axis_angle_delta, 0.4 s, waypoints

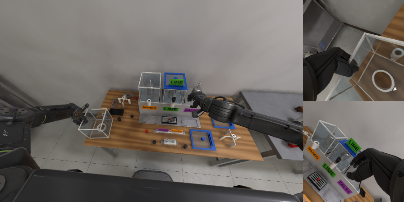R 481 -177 397, 27 7 -96, 94 21 28, 21, tips 13 22 104, 17 56 105, 3 57 105, -10 56 102, -23 58 91. L 446 528 132, -9 -30 -95, -26 -91 32, 0, tips 16 -35 103, 17 -47 105, 5 -44 105, -10 -36 100, -24 -42 92. Base. Head 5 52. Camera 130 8 845, 61 5 -79, 8 -100 0

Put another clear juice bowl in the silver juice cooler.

right position: 0.0 0.0 0.0; index: 0.0 0.0 0.0; middle: -0.1 -0.1 0.0; ring: 0.0 0.0 0.0; little: 0.0 0.0 0.0
left position: 1.9 -4.5 6.3; rotation: -0.07 0.00 -1.00 13.0; thumb: 0.2 -3.7 -2.7; index: -0.2 2.6 -1.6; middle: 0.0 1.3 -0.8; ring: 0.0 0.1 0.0; little: 0.0 0.0 0.0
